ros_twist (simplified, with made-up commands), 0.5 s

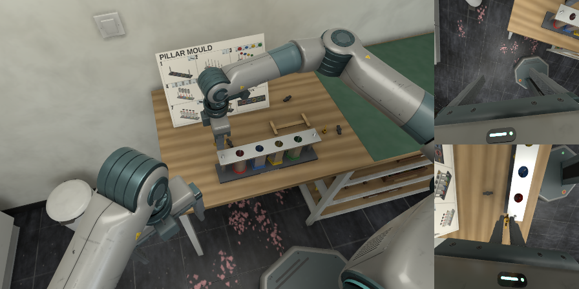R 614 76 161, -1 0 -100, -91 42 0, 16. L 402 359 330, 0 0 -100, 0 -100 0, 128. Base. Camera 206 358 897, 46 -31 -83, -61 -79 -5

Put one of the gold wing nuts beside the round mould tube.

right_twist: {linear: {x: -0.018, y: 0.007, z: -0.001}, angular: {x: 0.00, y: 0.00, z: 0.00}}
right_gripper: {position: 0.000}
left_twist: {linear: {x: 0.000, y: 0.000, z: 0.000}, angular: {x: 0.00, y: 0.00, z: 0.00}}
left_gripper: {position: 0.128}
cmd_vel: {linear: {x: 0.000, y: 0.000}, angular: {z: 0.000}}
